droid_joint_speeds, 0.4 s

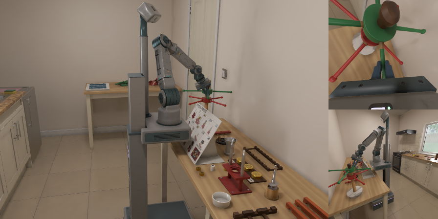R joints -103 32 -67 121 36 21 120, 431 334 287, 49 10 -86, 85 -28 45, 11. Torso joints 609. Base. Camera -288 -1566 760, 19 94 -29, 98 -19 1

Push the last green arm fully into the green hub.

[0.81, -0.07, 0.48, -0.37, 0.36, 0.99, -0.36, 1.00, 0.000, 0.000, 0.000, 0.000]
